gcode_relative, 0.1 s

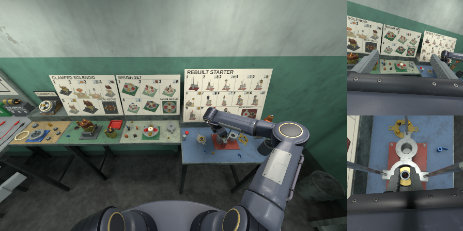R 543 -323 94, 8 -57 -82, -99 -14 0, 19. L 160 385 454, 95 -30 -7, -28 -94 20, 110. Base. Head 0 45. Camera 53 0 749, 71 0 -71, 0 -100 0

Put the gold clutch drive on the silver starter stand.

T1 G91 G1 X-0.1 Y0.1 Z-0.6 A0.0 B0.0 C0.0 S0.0
